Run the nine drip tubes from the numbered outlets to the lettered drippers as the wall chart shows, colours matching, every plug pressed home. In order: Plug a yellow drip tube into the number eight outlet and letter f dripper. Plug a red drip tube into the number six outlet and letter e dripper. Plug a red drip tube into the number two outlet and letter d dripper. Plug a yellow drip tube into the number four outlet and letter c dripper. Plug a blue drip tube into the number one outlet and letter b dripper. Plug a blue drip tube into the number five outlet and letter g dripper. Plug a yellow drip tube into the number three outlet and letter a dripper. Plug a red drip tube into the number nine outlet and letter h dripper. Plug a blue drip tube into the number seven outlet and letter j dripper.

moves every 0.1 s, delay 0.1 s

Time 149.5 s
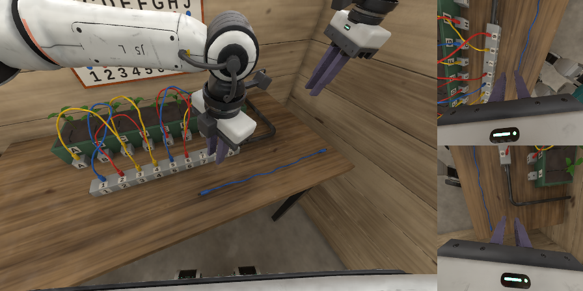C548 R575559359493599515489484598023e608503281 L498582312490599511565515425024e430510296

R543534484500495485500 L491511491492506508500
R539537486500495484500e517513489 L491514491492506509500
R536541487500495484500e515519493 L491517491491507509500
R531544489500495484500e513522496 L491520492490507509500
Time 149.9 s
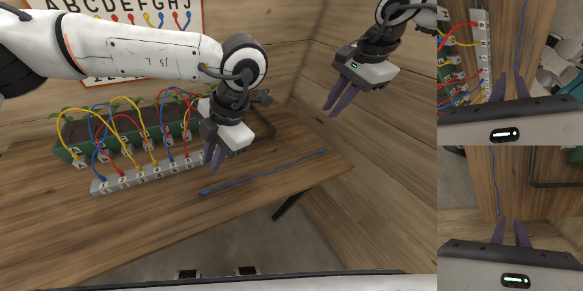C548 R596577351518597516477488597023e619510274 L493588307476597498554511416024e436514298

R526546490500495483500e509522500 L492524493490508509500
R521546492501495483500e504522506 L493527493490508509500
R515545494501495483500e499522511 L493529493490508510500
R509540497501496484500e494519515 L495528495491507509500e525509500
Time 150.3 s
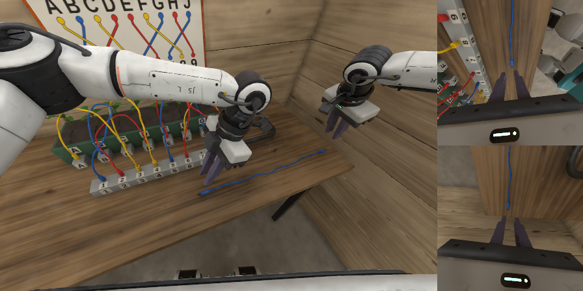C548 R605595348538590519468494595023e621517275 L490598304463592487543505410024e441521299

R504532499500496486500e492518515 L497525497493506507500e523506499
R502521499500497491500 L498516498496504505500
R500510499 L499508498498502502500
R500502500500500499500 L500502500
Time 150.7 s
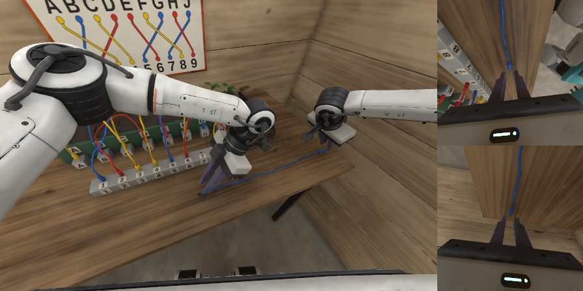C548 R607608347553582521463500593023e618525281 L489607303453586482536500407024e451525300

R500500500
hold
L500500500
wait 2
R500509500 L500510500
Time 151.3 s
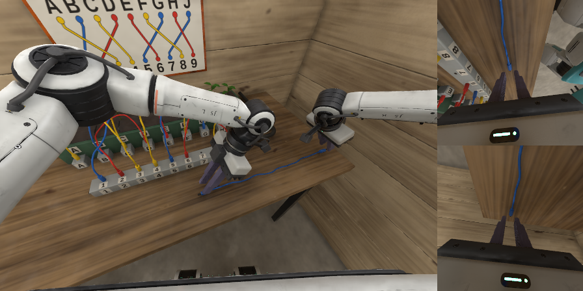C548 R607608347553582521463500593023e618525281 L489607303453586482536500407024e451526300

R500518501 L500520500500499500500
R501520501 L501522500
R500517501 L501518500
R500510500 L500511500
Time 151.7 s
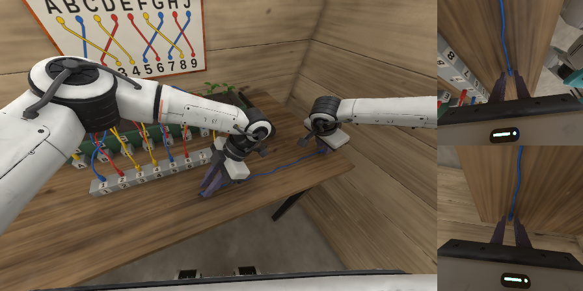C548 R607614348553582521463500593023e617527283 L489614303453586482536500407024e452530300

R500503500
hold
R500502500500501500477 L500502500500500500477
hold
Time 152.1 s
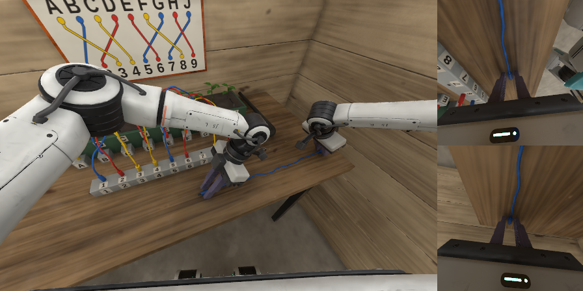C548 R607616348553582521463500593023e617528284 L489616303453586482536500407024e453531300

hold
hold
hold
hold
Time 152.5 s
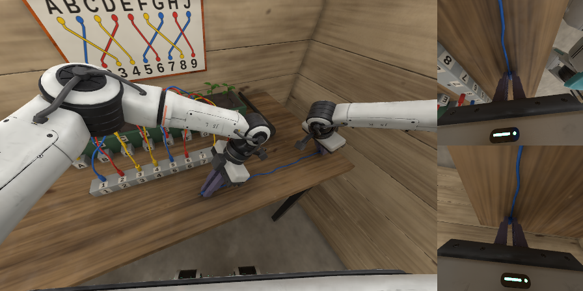C548 R607616348554582521464500593011e616529284 L489616303453586482536500407011e453531300

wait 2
R499487500501501502500 L499489501502499499500
R496470499502502505500 L500476501505497497500
R489457497503505509500 L501468500508494495500
R482453496503508511500 L502468500510492495500
